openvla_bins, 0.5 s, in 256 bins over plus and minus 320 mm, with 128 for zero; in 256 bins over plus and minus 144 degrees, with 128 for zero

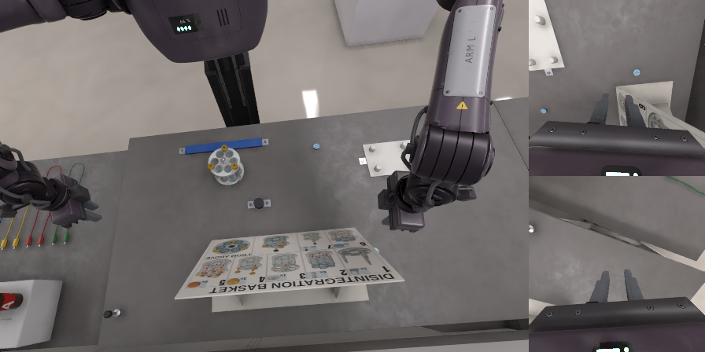R -447 95 692, 8 39 92, -48 -79 38, 25. L 284 87 607, 8 39 92, -12 92 -38, 27. Base. Camera 790, -9 -39 -92

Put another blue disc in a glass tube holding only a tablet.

127 127 128 128 128 128 57 127 127 128 128 128 128 62 136 132 128
